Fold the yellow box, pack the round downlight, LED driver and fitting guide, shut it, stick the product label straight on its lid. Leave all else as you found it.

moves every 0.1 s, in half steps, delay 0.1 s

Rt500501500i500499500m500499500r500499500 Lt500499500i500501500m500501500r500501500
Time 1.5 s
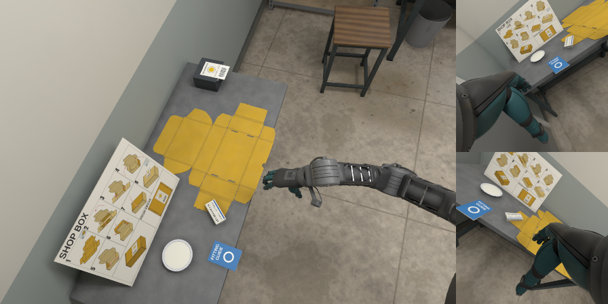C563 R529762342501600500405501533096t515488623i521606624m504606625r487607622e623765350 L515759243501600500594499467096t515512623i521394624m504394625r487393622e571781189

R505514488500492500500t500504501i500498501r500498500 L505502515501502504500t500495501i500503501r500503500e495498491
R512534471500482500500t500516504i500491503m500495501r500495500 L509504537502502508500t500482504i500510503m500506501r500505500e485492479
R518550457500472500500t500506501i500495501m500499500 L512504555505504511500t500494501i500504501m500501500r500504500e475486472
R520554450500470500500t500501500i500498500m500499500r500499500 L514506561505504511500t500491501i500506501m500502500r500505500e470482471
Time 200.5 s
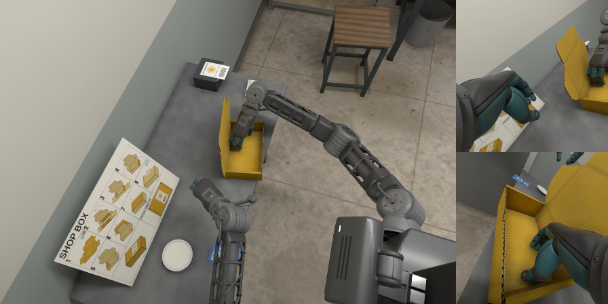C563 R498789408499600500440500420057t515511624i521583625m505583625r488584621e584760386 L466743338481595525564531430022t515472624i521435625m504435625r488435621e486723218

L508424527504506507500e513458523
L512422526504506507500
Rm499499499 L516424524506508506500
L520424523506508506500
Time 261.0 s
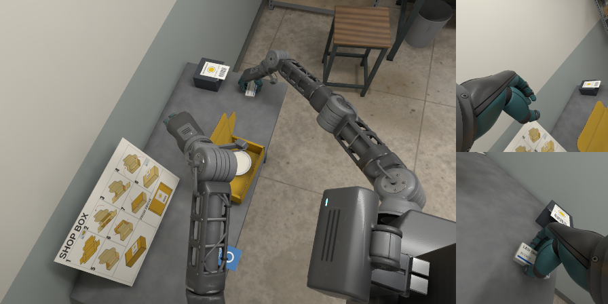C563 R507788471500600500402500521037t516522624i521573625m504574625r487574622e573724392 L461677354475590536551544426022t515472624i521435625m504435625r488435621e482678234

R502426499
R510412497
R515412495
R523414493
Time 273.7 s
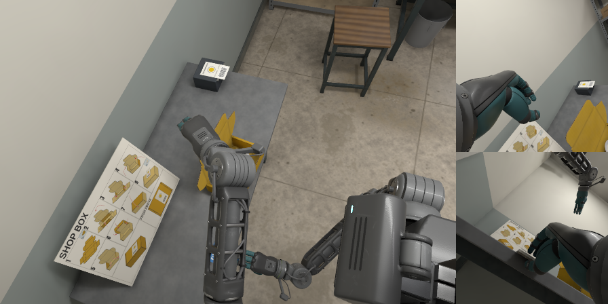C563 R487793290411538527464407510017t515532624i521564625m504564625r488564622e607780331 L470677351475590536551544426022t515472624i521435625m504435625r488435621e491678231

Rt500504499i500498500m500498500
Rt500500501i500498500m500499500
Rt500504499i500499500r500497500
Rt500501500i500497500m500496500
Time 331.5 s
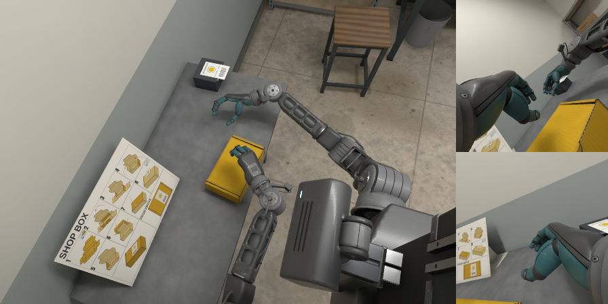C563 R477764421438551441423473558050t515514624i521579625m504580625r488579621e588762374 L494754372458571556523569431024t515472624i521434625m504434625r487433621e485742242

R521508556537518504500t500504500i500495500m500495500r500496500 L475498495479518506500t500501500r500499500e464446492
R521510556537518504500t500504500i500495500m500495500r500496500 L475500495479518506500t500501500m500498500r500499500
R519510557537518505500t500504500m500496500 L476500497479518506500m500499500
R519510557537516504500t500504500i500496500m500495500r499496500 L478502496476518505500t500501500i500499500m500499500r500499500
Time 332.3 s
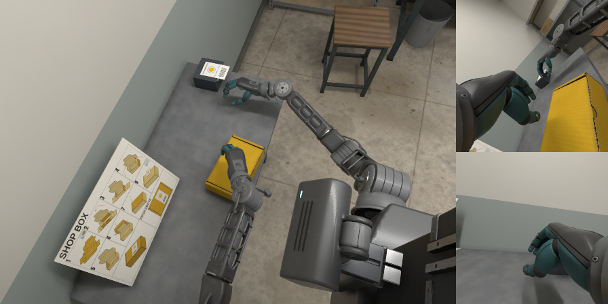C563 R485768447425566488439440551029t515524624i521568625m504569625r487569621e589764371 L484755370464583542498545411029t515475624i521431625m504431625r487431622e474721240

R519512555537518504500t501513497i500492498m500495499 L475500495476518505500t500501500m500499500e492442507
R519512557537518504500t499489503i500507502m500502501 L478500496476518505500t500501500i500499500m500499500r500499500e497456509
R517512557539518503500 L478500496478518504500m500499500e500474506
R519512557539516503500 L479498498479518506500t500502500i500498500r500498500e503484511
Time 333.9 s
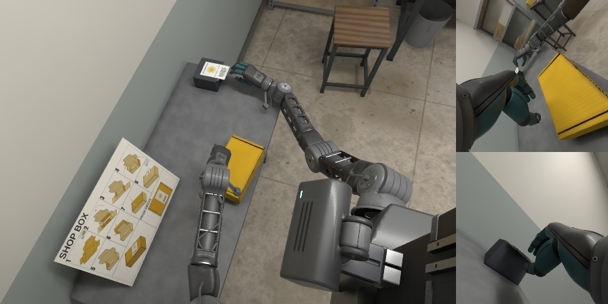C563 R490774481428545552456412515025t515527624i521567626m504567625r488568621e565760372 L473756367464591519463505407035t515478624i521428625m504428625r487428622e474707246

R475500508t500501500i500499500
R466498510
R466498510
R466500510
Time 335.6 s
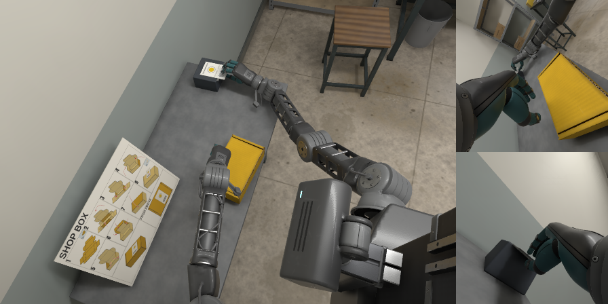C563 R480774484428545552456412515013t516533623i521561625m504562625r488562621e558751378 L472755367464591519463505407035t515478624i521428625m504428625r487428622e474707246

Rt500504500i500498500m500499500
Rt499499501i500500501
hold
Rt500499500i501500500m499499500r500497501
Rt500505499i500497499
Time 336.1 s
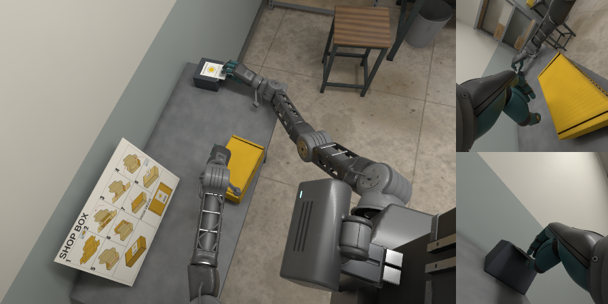C563 R480774484428545552456412515011t515534624i521560626m504561625r488561621e558751378 L472755367464591519463505407035t515478624i521428625m504428625r487428622e474707246

Rt500503500m500497500
Rt500505499i500496499m500499500
Rt500499500i500499500m500498500
Rt501504498i500497499r500495500
Rt501504499m500499499
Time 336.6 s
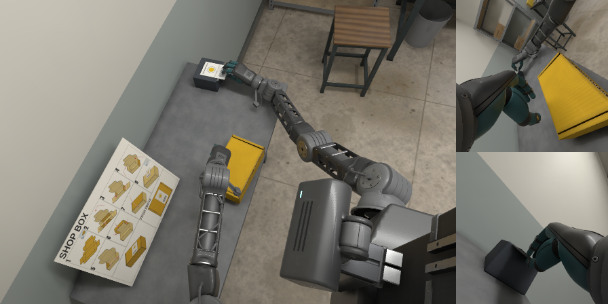C563 R480774484428545552456412515004t515538623i521557625m504559625r488558622e558751378 L472755367464591519463505407035t515478624i521428625m504428625r487428622e474707246

hold
Rt500504499i500497499m500499499
Rt500505499i500496499
R498496501t500505498
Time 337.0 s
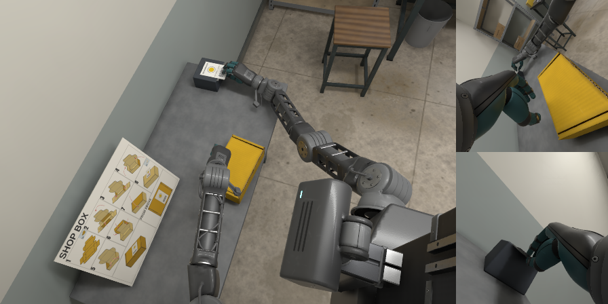C563 R480774484428545552456412515002t516540623i521557625m504557624r488553622e558751378 L473755367464591519463505407035t515478624i521428625m504428625r487428622e474707246

R496480501t500506498i499494498m500499500
R493462504t501507498i499493498m500498500
R489450505t501508498r500498499
R487446506t501509497i500494498m500498499r500496498
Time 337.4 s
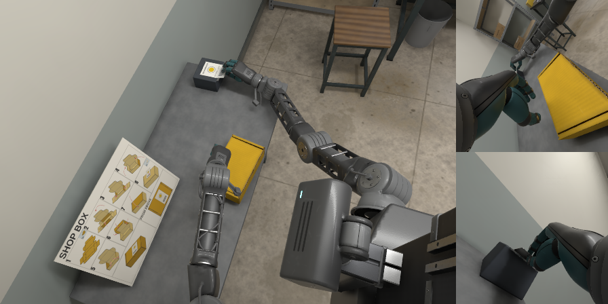C563 R480771484428545552456412515000t515542622i521554624m504556624r488554622e558752377 L472755367464591519463505407035t515478624i521428625m504428625r487428622e474707246

R487446506t501510496i500493497m501496499
R489444505t501511496i500492497
R494444502t501512495i499491496m500495498
R500446500i499491497
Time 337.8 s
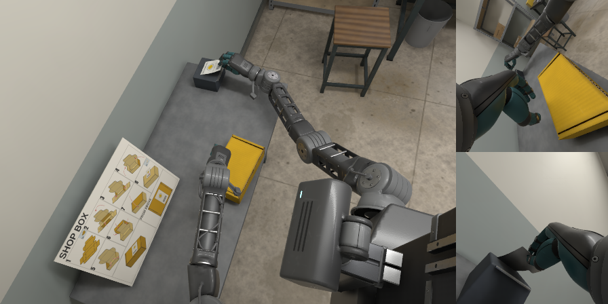C563 R477760485428546552456412516000t516543622i521554624m504555625r488550621e558751377 L472755367464591519463505407035t515478624i521428625m504428625r487428622e474707246

R522444496e535518500
R543440489e555528496
R557438483e567530494
R553442482501500502500i500491496e561522496
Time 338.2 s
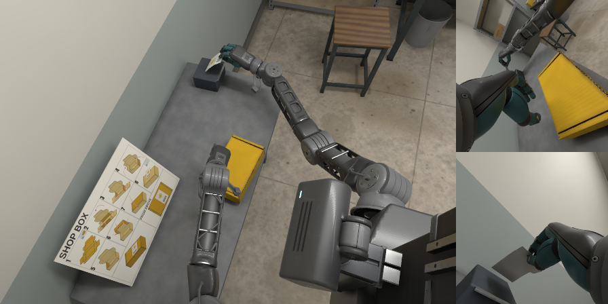C563 R480749484428546552455412515000t515543622i520554625m503555624r488550621e564755377 L472755367464591519463505407035t515478624i521428625m504428625r487428622e474707246

R534462488e539512499
hold
hold
hold
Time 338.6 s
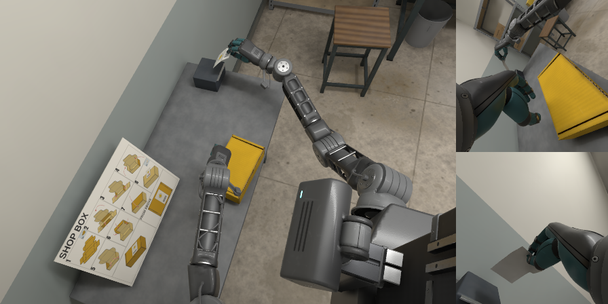C563 R488741482428545552456412515000t515543622i521554625m503555624r488550621e573758377 L473755367464591519463505407035t515478624i521428625m504428625r487428622e474707246

hold
hold
Re517496507
Re529494514
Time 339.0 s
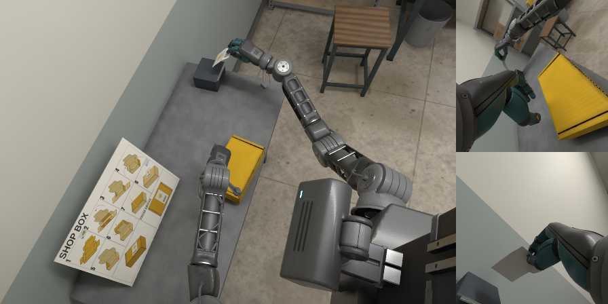C563 R488741482428545552456412515000t515543622i521554625m503555624r488550621e572757377 L473756367464591519463505407035t515478624i521428625m504428625r487428622e474707246

R504500486497498497500
R507498454492496494500e573508501
R509500420487494491500
R508502402486496489500
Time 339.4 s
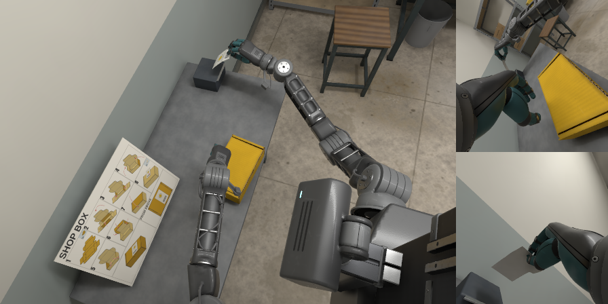C563 R488740478428548550454413517000t515543622i521554625m503555624r488550621e581758378 L472755367464591519463505407035t515478624i521428625m504428625r487428622e474707246

R505502400487500491500e592504485
R499500408488504495500e540530461
R497502415489506497500
R496504411489512497500
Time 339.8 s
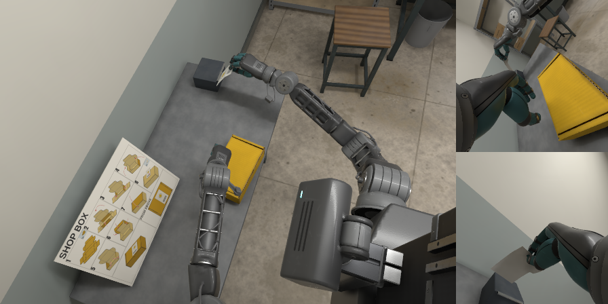C563 R489741459431556546449418524000t515543622i521554625m503555624r488550621e599760375 L473755367464591519463505407035t515478624i521428625m504428625r487428622e474707246

R499504406491518497500
R499504400491524498500
R496506397493528498500e428556365
R494506397496530499500e449540371
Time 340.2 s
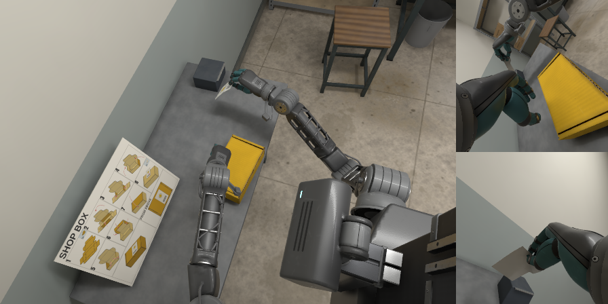C563 R489742440437560549451420535000t515543622i521554625m503555624r488550621e588775354 L473755367464591519464505407035t515478624i521428625m504428625r487428622e474707246

R494506397500530500500e465526379
R497508399502528501500e481518381
R496510397505526503500e489508382
R498508396507520504500e509502393
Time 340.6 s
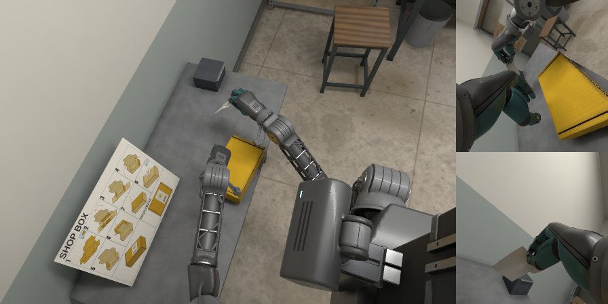C563 R489744420448561560460421546000t515543622i521554625m503555624r488550621e580781328 L472756367464591519463505407035t515478624i521428625m504428625r487428622e474707246

R502508397509514503500e528498406
R507510400513504502500e557496433
R510510401515496502500t501511496m501495498e582494459
R513510406517484501500e605490489
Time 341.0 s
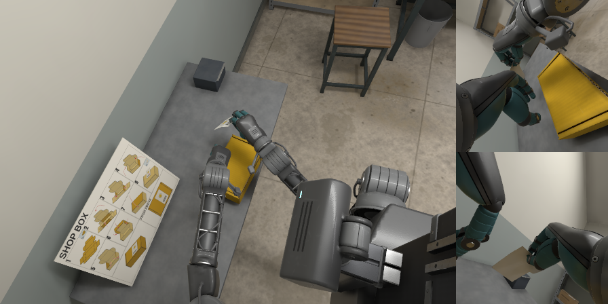C563 R490745400453555569467417545000t515543622i521554625m503555624r488550621e585781309 L472756366464591519463505407035t515478624i521428625m504428625r487428622e474707246

R518510413516476499500e615486515
R517510426516470499500e618482537
R516508437514468498500e607478549
R510506457510476499500e575480542
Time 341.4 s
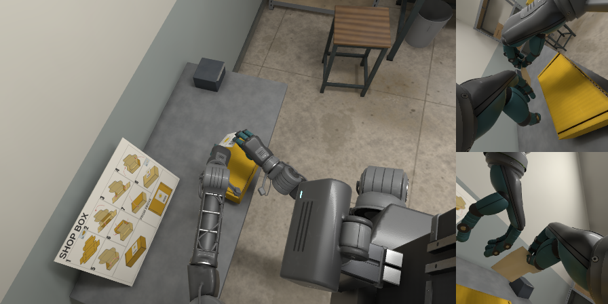C563 R492746382443548567462413530000t515543623i521554625m504555624r488550621e606778310 L473756366464591519463505407035t515478624i521428625m504428625r487428622e474707246

R504504480506488498500e536490523
R499502496502496499500
hold
hold
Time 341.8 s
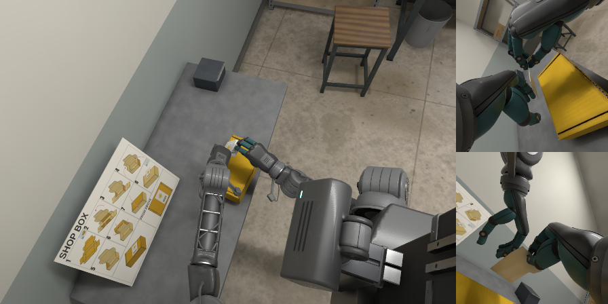C563 R493747376436545563459412522000t515543623i521554625m504555624r488550621e616776315 L472756367464591519463505407035t515478624i521428625m504428625r487428622e474707246

hold
R504528499e509496481
R505554496500502500500e512492465
R507558496e510492465
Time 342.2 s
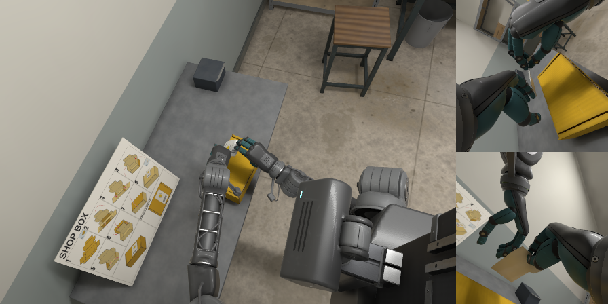C563 R493748376436545562459411521000t515543623i521554625m504555624r488550621e616776314 L472755367464591519463505407035t515478624i521428625m504428625r487428622e474707246

R503540497e506494479
R507528496e514492492
R513528494e525488499
R518530490e532488509
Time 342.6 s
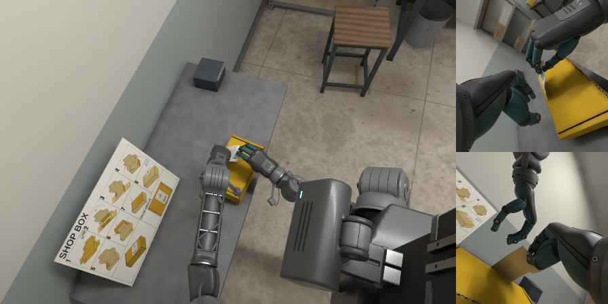C563 R495758376437545563459411522000t515543623i521554625m504555624r488550621e619774309 L472755367464591519463505407035t515478624i521428625m504428625r487428622e474707246

R516530491e535488525
R513530494e535486540
R511530495e534486550
R511532495e531486555
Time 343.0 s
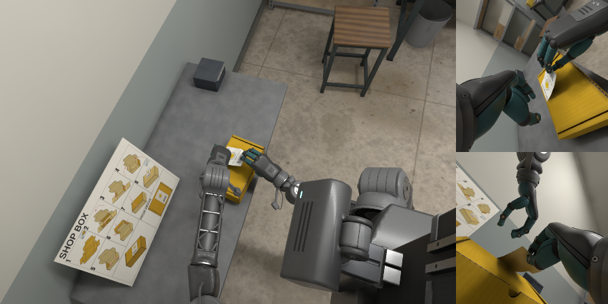C563 R498763374437545563459411522000t515543623i521554625m504555624r488550621e625771314 L473755366464591519463505407035t515478624i521428625m504428625r487428622e474707246

R509530495e524488553
R506520498t502512496m500494497e512490534
Re504496513
hold
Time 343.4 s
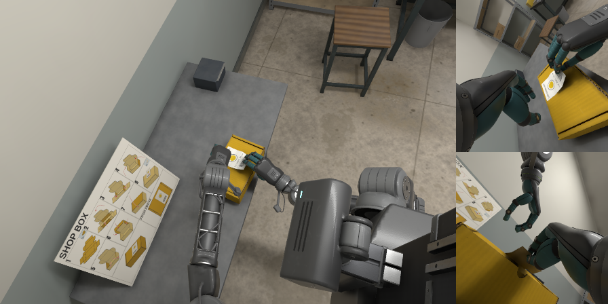C563 R500769373437545563459411522000t516543623i521554625m504555624r488550621e630769323 L473755367464591519463505407035t515478624i521428625m504428625r487428622e474707246

hold
hold
R499500498500498500500
R501500496
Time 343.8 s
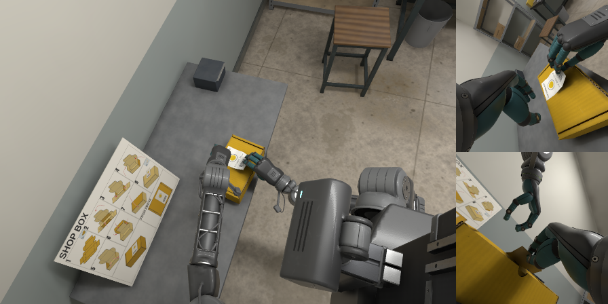C563 R500769373437545563459412522000t516543623i521554625m504554624r488550621e630769324 L472755367464591519463505407035t515478624i521428625m504428625r487428622e474707246

R503500495500496500500
hold
R501500498
hold
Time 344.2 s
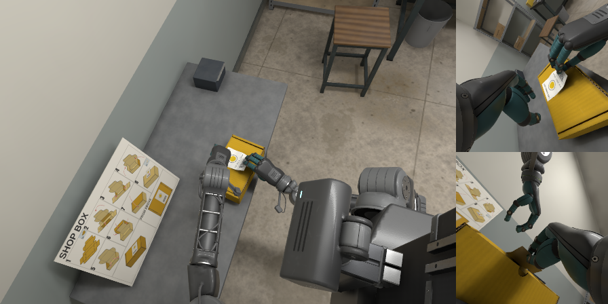C563 R500769372435545562458412521000t516543623i521554625m504554624r488550621e631768324 L472755367464591519463505407035t515478624i521428625m504428625r487428622e474707246

hold
hold
hold
L519522536
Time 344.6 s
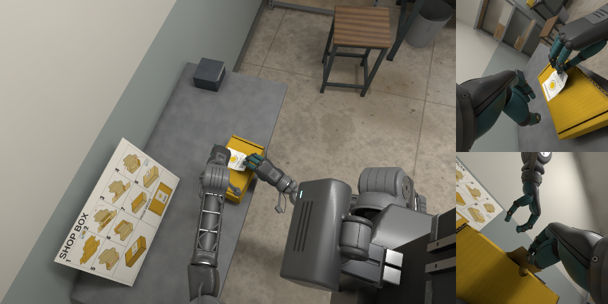C563 R500769372435545562458412521000t516543623i521554625m504554624r488550621e631768324 L472755367464591519463505407035t515478624i521428625m504428625r487428622e474707246

L536546571
L549568586
L538570572
L522558539
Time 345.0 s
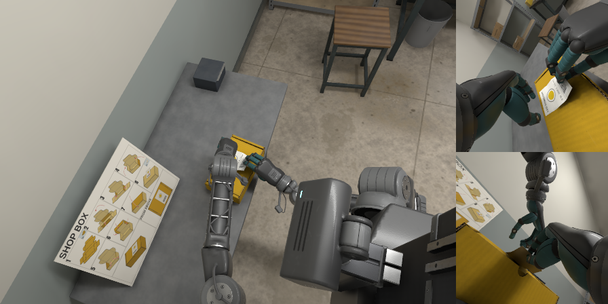C563 R500769372436545562458412521000t516543623i521554625m504554624r488550621e631768324 L479765379464592519463505407035t515478624i521428625m504428625r487428622e483711257

L507540515
L499528502
L500524500
L502516499
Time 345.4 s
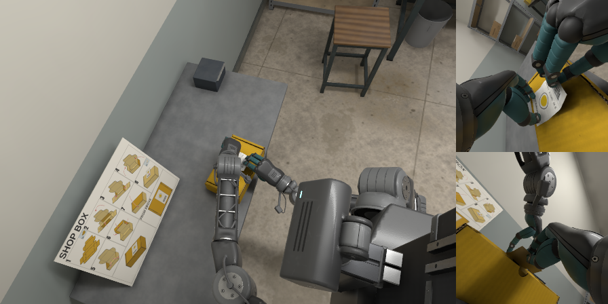C563 R500769372435545562458412521000t516543623i521554625m504554624r488550621e631768324 L481772382464591519463505407036t514479624i521428625m504428625r487428622e489716262

hold
Lt502499500
hold
Lt503499501i500499501
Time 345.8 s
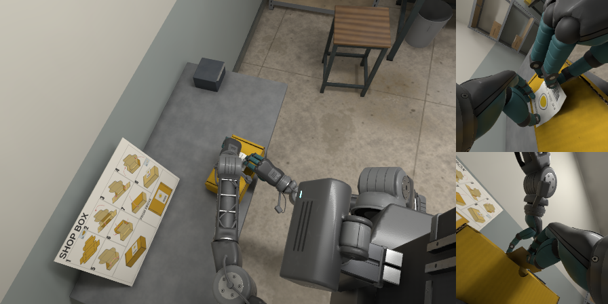C563 R500769372435545562458411521000t516543623i521554625m504554624r488550621e631768324 L481772383464591519463505407036t513479624i521428625m504428625r487428622e490716262

Rt500506498i499496499m500497499
Rt501500500i500499500m500499500 Lt504499501
Rt500498500i500502500m500502500r500502500
Rt500496500i500504500m500504500r500504500 L498514499t505499500
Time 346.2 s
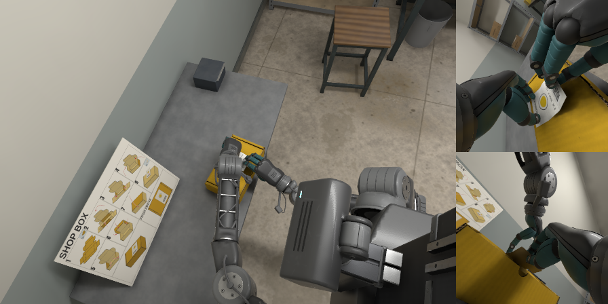C563 R500769372435545562458411521000t516542624i521554625m504555625r488550621e631768324 L481772383464591519463505407036t513479625i521429626m504428625r487428622e489716262

Rr500504500 Li501498500
Ri500502500m500502500
Lt505499500
Lt505499500
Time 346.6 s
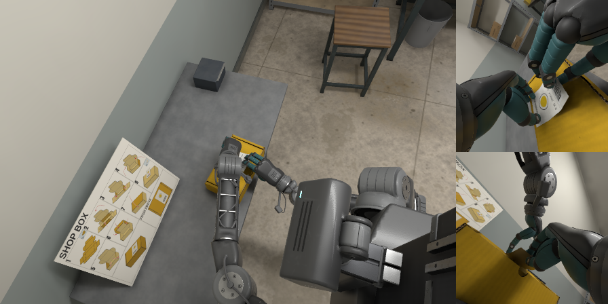C563 R500769372435545562458411521004t516539623i521558625m504558624r488554620e631768324 L481772383464591519463505407036t514479624i521428625m504428625r487428622e490716263

Rt499493500i500503500m500503500r500507501 Lt506499500i500498500
Rt499491501i500504501r500508501 Lt506498500
Rt498490501m500503501
Rt498493501i500502500m500502501 Li500498501
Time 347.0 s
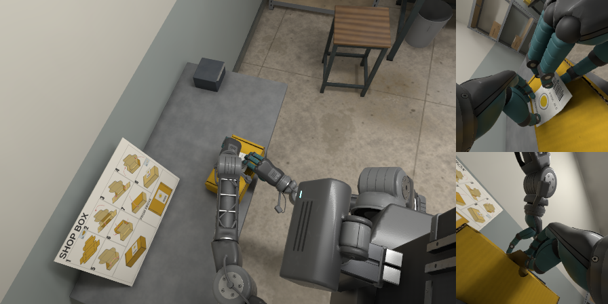C563 R500769372435545562459411521013t516533624i521561625m504561624r488561621e631768324 L481772383464591519463505407036t514479624i521428625m504428625r487428622e490716263

R510498497t498494501i500502500m500502501r500502500
R526496488
R538496482t498497500i500502500m500502500r500502500 Lt506498500
R543498477t500501500r500502500 Lt506498500
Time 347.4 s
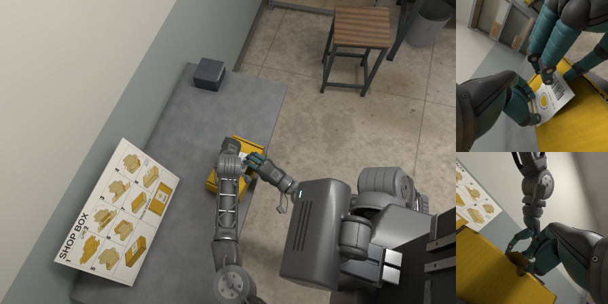C563 R503768371435545562459411521021t514526625i521563625m504563625r488563621e633767324 L481772383464591519463505407036t515479624i521428626m504428625r487428622e490716263

R542488502i500503500m500503500r500503500
R545474545
R544464585t501499500i500503500m500503500r500503500
R539464601i500502500
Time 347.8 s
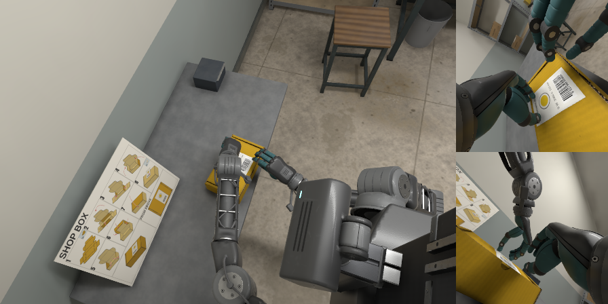C563 R511765375435545562458412521023t515527625i521566625m504566625r488566621e641760326 L481772383464591519463505407036t515478624i521427626m504428625r487428622e490716263

R533466603i500502500m500503500r500502500
R531468603
R529470604t500498500i500502500r500502500
R529470604 Li500499500
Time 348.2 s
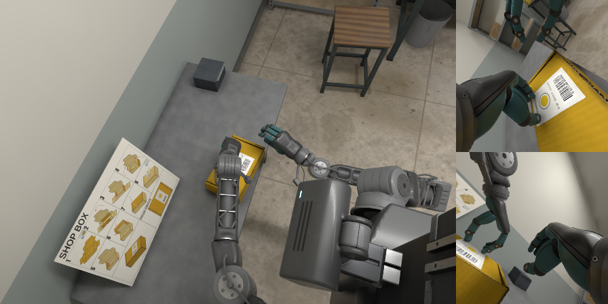C563 R517758395435545561458411521027t515526625i521568625m504569625r488569621e645755333 L481772383464591519463505407036t515479624i521428626m504428625r487428622e490716263

R523474583e503486539 Lt506498501
R513486544e503490524
Re500496508
hold
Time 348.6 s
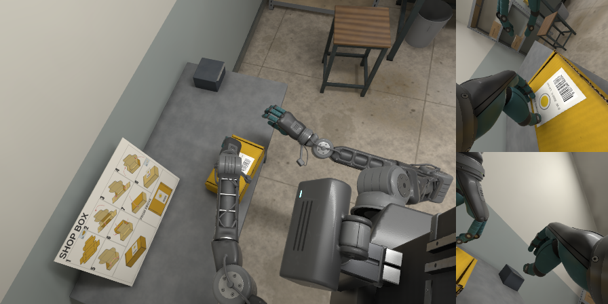C563 R520754409435545561458412521030t515524625i521569625m504569625r488570622e646753340 L481772383464591519463505407037t515479625i521427626m504428625r487428622e490716263

Li500501500
hold
Lt507498500
R503502497
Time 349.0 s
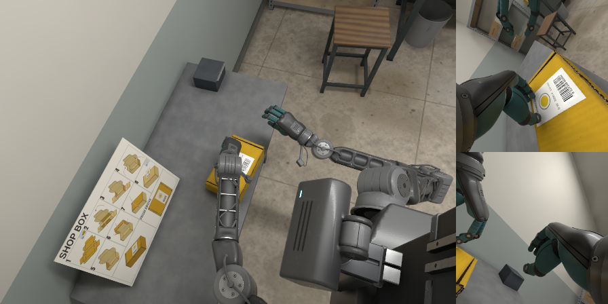C563 R520754409435545562458411521030t515524625i521569625m504569625r488570622e645753340 L481772383463591519463504407036t515479625i521427626m504428625r487428622e490716263

hold
hold
Lt507498499i500501499
hold
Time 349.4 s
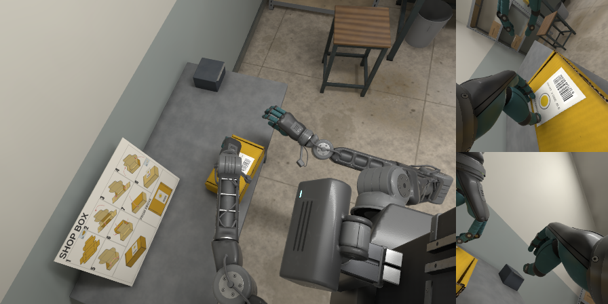C563 R521754409435545562459411521030t515524625i521569625m504569625r488570622e646753340 L481772383463591519463504407036t515478625i521427626m504428625r487428622e490716263

hold
L514500490
L530490482
L547488475t501498500m500501499e476508476
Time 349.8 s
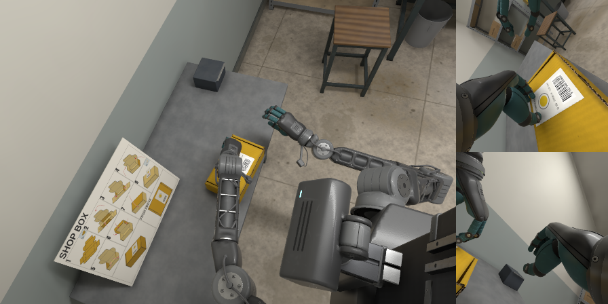C563 R521754409435545562459411521030t515524625i521569625m504569625r488570622e646753340 L482772382464591519463504407034t519477624i521428625m504428625r487428622e489716262

L547494475t495502501i500500501m500499500e482520474
L532504482m500499500
L515512493
L502518499
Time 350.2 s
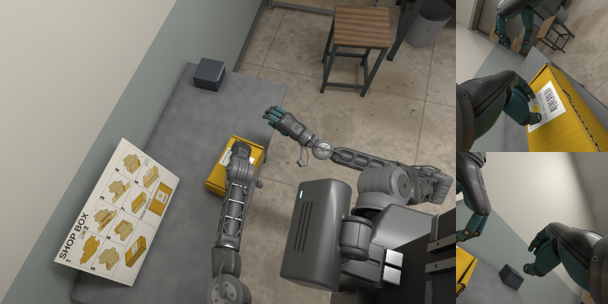C563 R521754408435545562458411521030t515524625i521569625m504569625r488570622e646753340 L490771378464591519464505407036t516479625i521428626m504428625r487428622e485718258

L502516499t499500500
L512502492
L524490484
L539488478
